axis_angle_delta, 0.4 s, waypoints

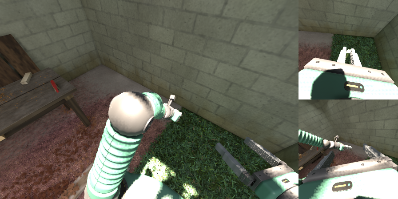R 392 -105 566, 63 71 -32, 71 -69 -12, 110. L 586 145 335, 69 -18 -70, -26 -97 0, 17. Base. Camera 101 42 969, 56 37 -74, 55 -83 0

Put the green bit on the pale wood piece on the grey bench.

right position: -0.1 0.0 0.0; rotation: -0.74 -0.66 -0.11 0.1
left position: -0.1 0.0 0.1; rotation: -0.23 -0.97 0.03 0.1; gripper: 0.0
base: 3.6 0.1 0.1
